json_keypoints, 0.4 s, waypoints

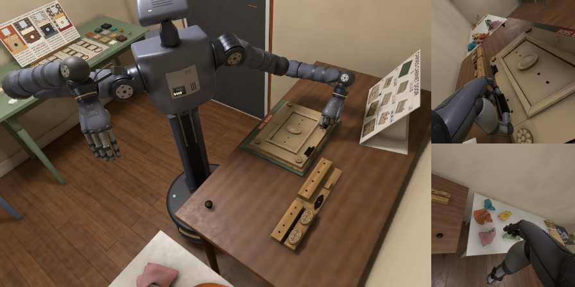R 400 -299 452, 0 0 -100, 100 0 0, 96, tips 15 -12 123, 21 106 124, 4 106 125, -13 107 122, -28 104 102. L 324 572 58, 0 0 -100, -50 87 0, 28, tips 17 -18 107, 16 -77 108, 7 -45 62, -10 -42 56, -22 -42 51. Base. Camera 1104 -182 1052, -66 18 -72, 38 92 -11
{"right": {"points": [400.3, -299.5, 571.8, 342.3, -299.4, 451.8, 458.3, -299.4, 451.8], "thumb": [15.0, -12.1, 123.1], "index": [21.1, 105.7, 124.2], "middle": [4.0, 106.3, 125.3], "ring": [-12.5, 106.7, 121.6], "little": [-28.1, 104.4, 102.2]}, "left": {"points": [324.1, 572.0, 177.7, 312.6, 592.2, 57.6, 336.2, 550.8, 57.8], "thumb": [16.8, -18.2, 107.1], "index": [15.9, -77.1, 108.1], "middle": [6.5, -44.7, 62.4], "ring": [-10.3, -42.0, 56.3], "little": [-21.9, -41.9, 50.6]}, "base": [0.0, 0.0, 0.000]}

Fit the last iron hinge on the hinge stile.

{"right": {"points": [400.9, -300.1, 571.5, 342.9, -300.1, 451.5, 458.9, -300.0, 451.5], "thumb": [14.9, -12.0, 123.1]}, "left": {"points": [324.2, 572.1, 174.0, 315.9, 586.3, 54.0, 332.1, 557.9, 53.9], "thumb": [16.4, -27.8, 104.0], "index": [17.3, -66.1, 104.6], "middle": [6.5, -44.8, 62.4], "ring": [-10.5, -42.2, 56.2], "little": [-21.4, -41.9, 50.4]}}
